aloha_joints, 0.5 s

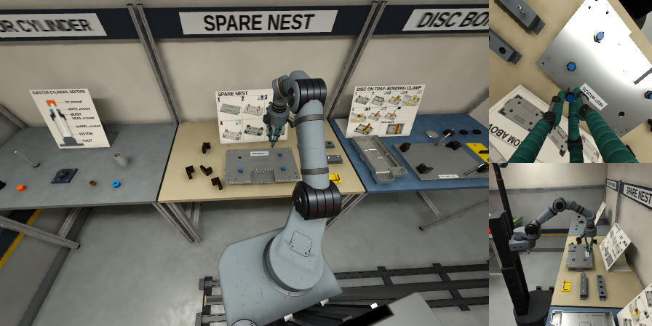R joints 44 -34 45 76 -20 69 -101, 613 -194 127, 0 -1 -100, -95 31 -1, 22. Torso joints 818. Base. Head -17 52. Camera 12 147 786, 59 -18 -78, -29 -96 0
[0.771, -0.589, 0.793, 1.318, -0.344, 1.206, -1.764, 0.17, 0.818, 0.000, 0.000, 0.000, -0.291, 0.901]

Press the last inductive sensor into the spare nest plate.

[0.640, -0.740, 0.726, 1.460, -0.311, 1.122, -1.512, 0.01, 0.818, 0.000, 0.000, 0.000, -0.291, 0.901]
